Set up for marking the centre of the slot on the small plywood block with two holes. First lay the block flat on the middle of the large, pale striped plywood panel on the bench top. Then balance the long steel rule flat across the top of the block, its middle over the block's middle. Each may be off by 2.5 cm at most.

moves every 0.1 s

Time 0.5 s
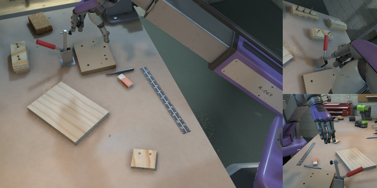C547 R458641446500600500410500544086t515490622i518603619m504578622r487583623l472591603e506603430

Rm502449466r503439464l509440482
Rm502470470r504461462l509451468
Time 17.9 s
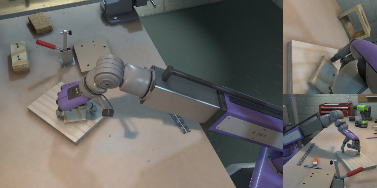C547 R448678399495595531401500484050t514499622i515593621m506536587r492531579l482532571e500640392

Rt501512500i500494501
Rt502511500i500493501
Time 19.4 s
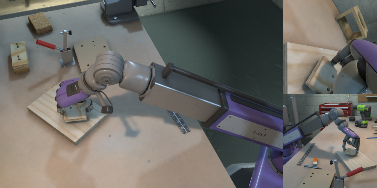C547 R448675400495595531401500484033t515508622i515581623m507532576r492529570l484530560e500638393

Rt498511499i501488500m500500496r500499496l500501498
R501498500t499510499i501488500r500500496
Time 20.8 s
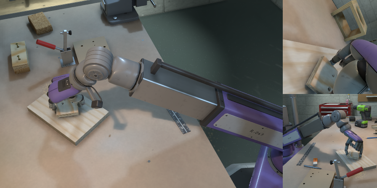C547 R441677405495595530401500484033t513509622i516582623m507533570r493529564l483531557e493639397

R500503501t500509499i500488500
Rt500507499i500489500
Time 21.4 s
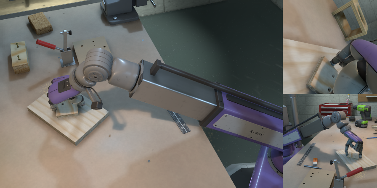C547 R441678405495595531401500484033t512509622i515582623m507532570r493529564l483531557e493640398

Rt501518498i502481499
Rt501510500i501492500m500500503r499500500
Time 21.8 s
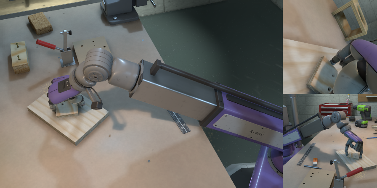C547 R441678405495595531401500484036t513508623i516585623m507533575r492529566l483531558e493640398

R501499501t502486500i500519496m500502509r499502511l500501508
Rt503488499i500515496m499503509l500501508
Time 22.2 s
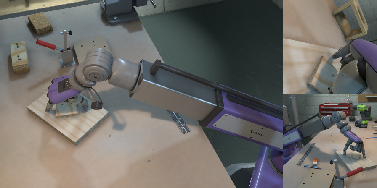C547 R441678405495595531401500484062t515492622i516603619m506536585r491531576l482531566e493640398

Rm500501502l499501505
R503494501t500501500i500499500l500501504
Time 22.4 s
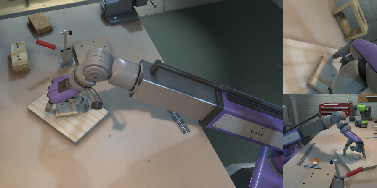C547 R441678405495595531401500484065t515490622i516603619m506536586r491531578l482532569e493640398

R506485503499499500500t500501500
R514478506497498499500t500504500i500497501
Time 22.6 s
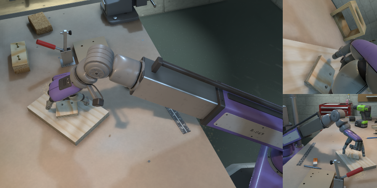C547 R442675406495595530402500483063t515492622i516602619m506537587r491531578l482532570e494638398

R525476511494497499500t500506500i500495502
R537479515491497498500t500509500i499492502
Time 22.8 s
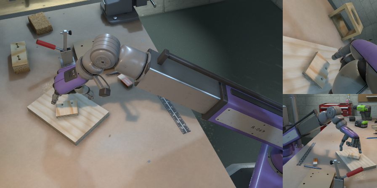C547 R448670408495597525402500481057t515496622i516599620m506537587r491531578l482532570e497634402

R547483518489496498500t500510500i499492502
R552489519488495497500t500510496i499492500
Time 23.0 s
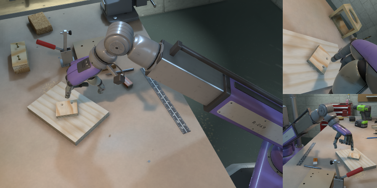C547 R457668411495598518402499478048t515502622i515594621m506537587r491531578l482532570e505631408

R555494518487494497500t500511489i500491494
R555498517487494496500t500510487i500490488
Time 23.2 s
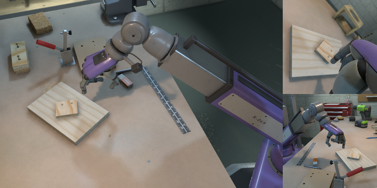C547 R468667414497600509404499474037t515510615i515587619m506537587r491531578l482532570e514630415

R556501516487494495500t501509489i502490485
R556504515487494495500t501507493i502490489
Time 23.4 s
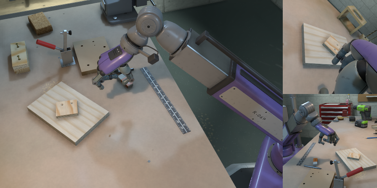C547 R479667417499600500405499470029t516515608i516580608m506537587r491531578l482532570e523631421

R556507514488495495500t501505496i501496494
R555510512488495495500t501505497i501496498
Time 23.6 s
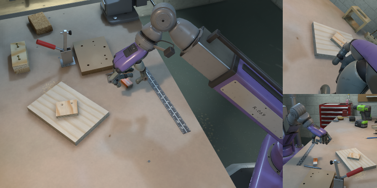C547 R490669419502600492406499467024t516518606i516577605m506537587r491531578l482532570e531633427

R553512510488494495500t500501500i500499500
R550515508489494495500t500503500i501495499m500499499r500500499l501500500
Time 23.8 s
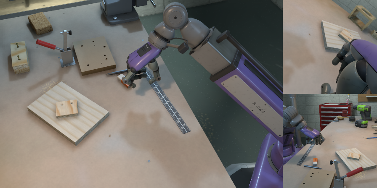C547 R500671420505599485407499463022t517520606i517576605m506537587r491531578l482532570e539636432

R544517506490495495500t500501499i500499500m500500501r500500499l500500501
R535518504492497495500t500503499i500498499m500499500
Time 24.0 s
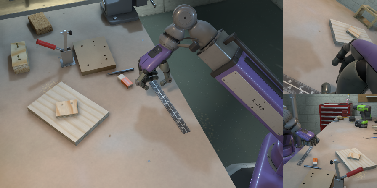C547 R509675421508597479408499460019t517521605i517574605m506536586r491531578l482532570e546640436

R528518504494497496500t500506498i500495498m500499497r500499496l501500498
R519518503496498497500t500501500i500499500m500501500r500499500l500500501
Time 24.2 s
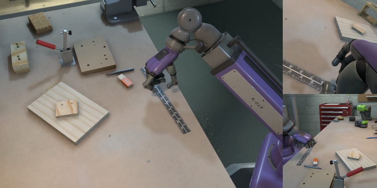C547 R514679422510596475409499459014t517524604i517572604m506535585r491531577l482532569e550644438

R512516501497498498500t500499500i500501501m500501501r500500501
R506511501l500501502
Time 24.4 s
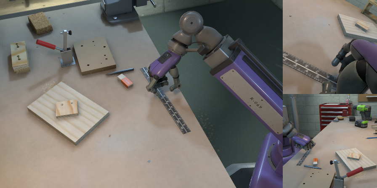C547 R516682422512596473409499458017t517523605i517573605m506536586r491531578l481532570e551648439

Rt500498500
R501501500
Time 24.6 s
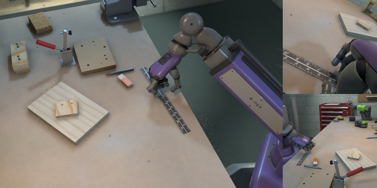C547 R516683422512596473409500458018t517522605i517574605m506536587r491531579l482532571e552649439

Rr500500499
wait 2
R500502501
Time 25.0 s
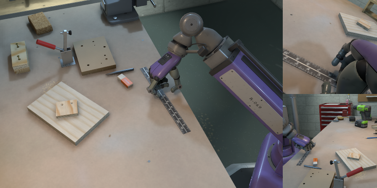C547 R516683422512596474409500458019t517522605i517574605m506536587r491531578l482533570e552649439

R500504501500501500500
R500505501
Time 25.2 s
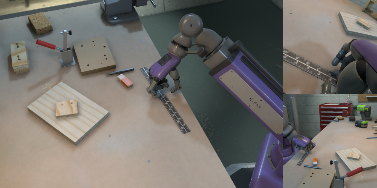C547 R516684422512596473409500458019t517522605i517574605m506536587r491531578l482533570e552650439

R501505500
R501505500
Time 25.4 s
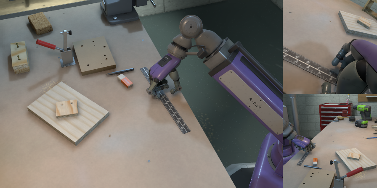C547 R516685422512596473409500459019t517522605i517574605m506536587r491531578l482533570e552651439

R501505500
R500504501
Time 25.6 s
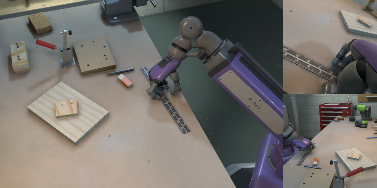C547 R516686422512596473409500458019t517522605i517574605m506536587r491531578l482533570e552652438

R500504501
R501505500
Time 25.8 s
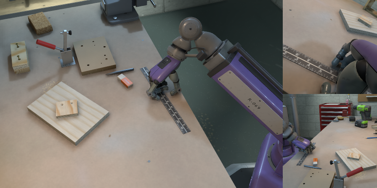C547 R516687422512596473409500458019t517522605i517574605m506536587r491531578l482533570e552652439

R501505500
R501499500
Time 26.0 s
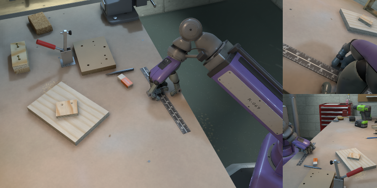C547 R516687422512596473409500458018t517522604i517574605m506536587r491531578l482533570e552653439

hold
hold
hold
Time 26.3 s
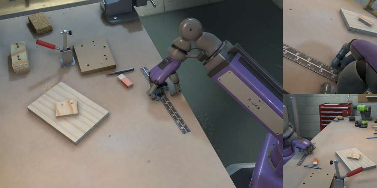C547 R516687422512596473409500458019t517522605i517574605m506536587r491531578l482533570e552653438

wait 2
R500500501
R500501501
R500502501t500502499i500498500
R501502500t500505499i500495500
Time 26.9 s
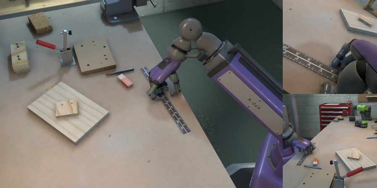C547 R516687422512596473409500458018t517522604i517574605m506536587r491531578l482533570e552653439

hold
R501502500t500504500
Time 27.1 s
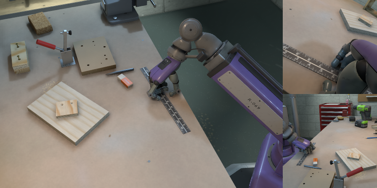C547 R516687422512596473409499458013t517526604i517571605m506536587r491531578l482533570e552653438

Ri500496500
Rt500502500i500496500
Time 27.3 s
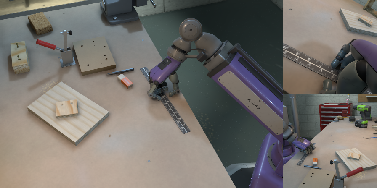C547 R516687422512596473409499458011t517527604i517569605m506536587r491531578l482533570e552653438

Rt500502500
Rt500503500i500496500
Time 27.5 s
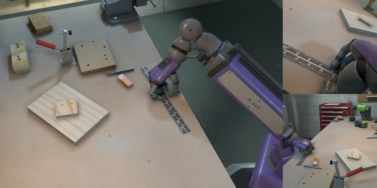C547 R516687422512596473409500458009t517528604i518568604m506536587r491531578l482533570e552653438

hold
Rt500503500i500496500
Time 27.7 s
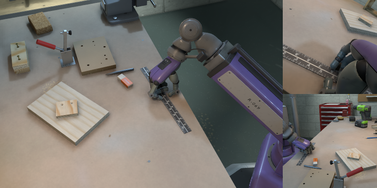C547 R516687422512596473409500458007t517529603i518565604m506536587r491531578l482533570e552653438

Ri500496500
Rt500503500
Rt500499500i500499500
Rt501503499i501496499m500499498r500499497l501499498
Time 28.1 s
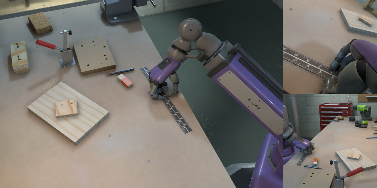C547 R516687422512596473409500459005t518530604i518564604m506536587r491531578l482532570e552653438

Rt500506497i501493496m500498496r500499496l502499496
Rt501508497i502492496m500498496r500499496
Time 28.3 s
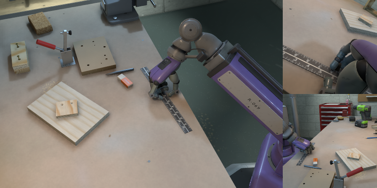C547 R516687422512596473409500458004t518530604i518564604m506535584r492531576l482532568e552653438

Rt500509497i501490496m500498496r500499496l502499496
R501499500m500498496r500499496l501499496
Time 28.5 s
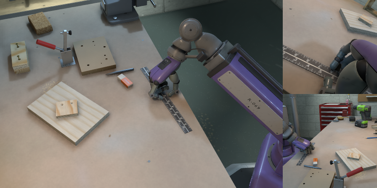C547 R516687422512596473409500458003t518531604i518564605m506534582r492530574l483531565e552653438

R501496500m500499496r500499496
R500493501i502490495m500499496r500499496l501500496
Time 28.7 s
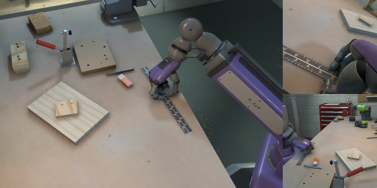C547 R516687422512596473409500458003t517530605i518564605m506533579r492530572l483530563e552653438

R500489501t500506497i501493497m500499496r500499496l501500496
R501485500t500503498i501496498m500499496r500499496
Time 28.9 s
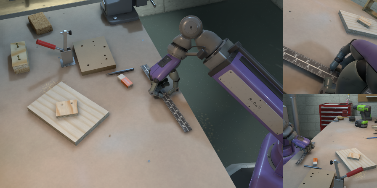C547 R516684422512596473409500459003t517531605i518564605m506533577r492529569l483530560e552651439

R501483500m500499496r500499496l500500498
R501482500t500504497i501494497m500500496r500500496l500501498
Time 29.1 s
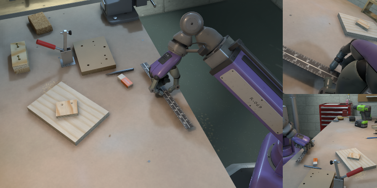C547 R516681422512596474409500459002t518531605i518564605m507532575r492528568l483530559e552648439

R500482500t500505497
R500486500t500506497i501493496m500500497r500500497
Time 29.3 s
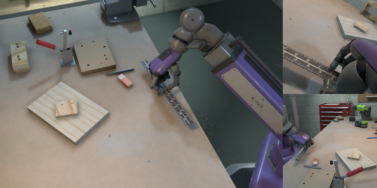C547 R516678422512596474409500459003t518531604i518564605m507532573r492529566l483531557e552645439

R501490500t501507496i502492495m500500497r500500497
R501494501t501508496i502491495l501500500
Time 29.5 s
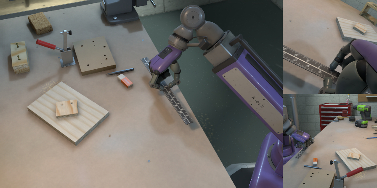C547 R516676422512596474409500458002t518531604i518564605m507532571r492529565l483531557e551644439

Ri502490495
Rt500509495
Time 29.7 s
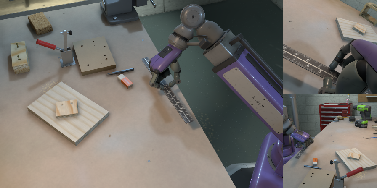C547 R516676422512596473409500458003t518530605i519564605m507532570r492529565l483531557e551643439

hold
hold
